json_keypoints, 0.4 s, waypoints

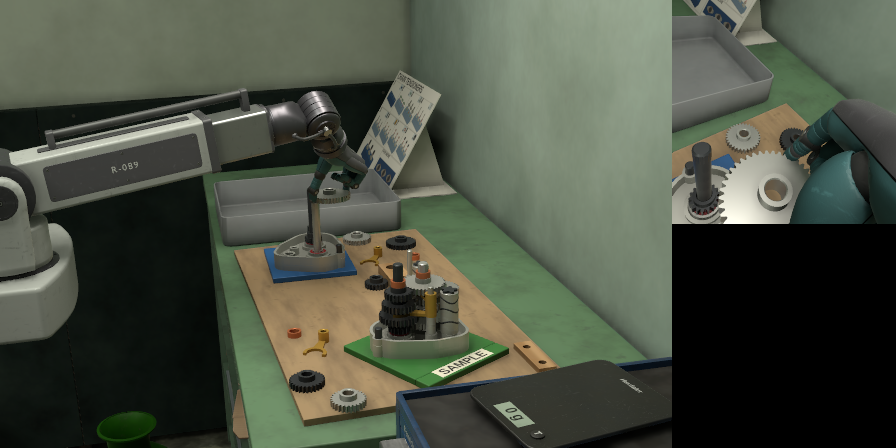R 646 219 175, -22 31 -93, 86 51 -3, 44, tips 17 1 122, 15 87 122, 7 33 70, -8 28 64, -17 31 56. Base. Camera 305 -1557 695, 18 93 -31, 98 -20 -4
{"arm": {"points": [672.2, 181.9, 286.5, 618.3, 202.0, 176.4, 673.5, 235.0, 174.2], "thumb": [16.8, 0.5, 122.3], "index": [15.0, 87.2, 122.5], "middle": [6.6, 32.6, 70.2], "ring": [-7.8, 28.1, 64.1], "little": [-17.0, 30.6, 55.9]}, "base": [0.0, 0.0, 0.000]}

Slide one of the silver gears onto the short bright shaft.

{"arm": {"points": [644.6, 194.5, 273.4, 597.6, 219.2, 163.0, 639.8, 243.9, 161.4], "thumb": [17.9, 23.6, 121.2], "index": [16.4, 67.7, 122.5], "middle": [6.6, 32.2, 70.9], "ring": [-8.0, 28.3, 63.6], "little": [-16.6, 30.6, 56.4]}, "base": [-0.2, 0.2, 0.000]}
